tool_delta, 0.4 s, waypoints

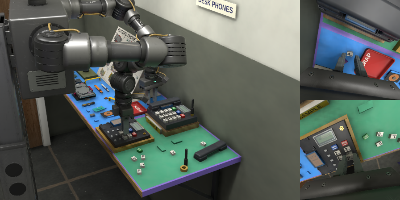R -104 808 1326, 1 100 0, 33 0 -94, 19. L 3 839 1646, 0 100 0, -80 0 -60, 28. Base. Camera 881, 0 45 89, 100 0 0

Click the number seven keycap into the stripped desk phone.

R469435507500500484481 L500500500 B500500500
